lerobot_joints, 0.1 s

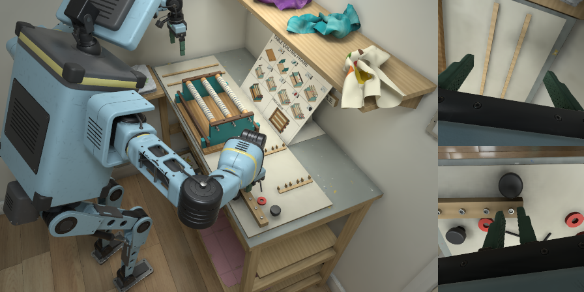R joints 100 99 -83 121 -94 78 -149, 337 -494 58, -1 0 -100, 13 99 0, 20. L joints 128 30 -94 71 -83 92 -157, 624 216 171, 0 0 -100, 29 96 0, 110. Torso joints 371. Base. Camera -256 -940 992, 50 49 -71, 72 -69 3
{"right_j1.pos": 99.6, "right_j2.pos": 98.9, "right_j3.pos": -82.6, "right_j4.pos": 121.4, "right_j5.pos": -93.6, "right_j6.pos": 78.0, "right_j7.pos": -149.3, "right_grip.pos": 18, "left_j1.pos": 127.9, "left_j2.pos": 30.0, "left_j3.pos": -94.2, "left_j4.pos": 70.5, "left_j5.pos": -83.2, "left_j6.pos": 92.3, "left_j7.pos": -156.7, "left_grip.pos": 100, "t1.pos": 371.3, "forward.pos": 0.0, "left.pos": 0.0, "turn_left.pos": 0.0}

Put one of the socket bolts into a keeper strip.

{"right_j1.pos": 98.2, "right_j2.pos": 98.3, "right_j3.pos": -83.7, "right_j4.pos": 120.8, "right_j5.pos": -94.8, "right_j6.pos": 75.8, "right_j7.pos": -149.2, "right_grip.pos": 18, "left_j1.pos": 127.9, "left_j2.pos": 30.0, "left_j3.pos": -94.2, "left_j4.pos": 70.6, "left_j5.pos": -83.2, "left_j6.pos": 92.3, "left_j7.pos": -156.7, "left_grip.pos": 100, "t1.pos": 371.3, "forward.pos": 0.1, "left.pos": -0.2, "turn_left.pos": 0.0}
